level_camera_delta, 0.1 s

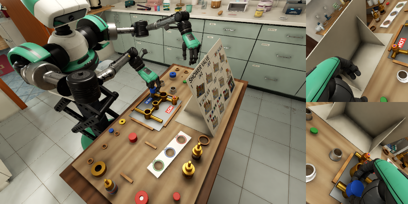R -43 530 669, 2 100 0, 85 -1 -52, 27, tips 12 25 124, 25 65 125, 6 69 125, -10 43 56, -22 42 51. L 162 418 756, 0 100 -1, -42 0 91, 47, tips 15 -16 125, 24 -78 125, 6 -78 125, -10 -40 66, -21 -39 60. Base. Camera 604, -6 69 72, 100 8 0

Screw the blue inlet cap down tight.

R500499499500500500487t501501500i499500500m500499500r500500500l501499501 L500500499500500500499t500500500i500500500m500500500r500500500l500500500 B500500500
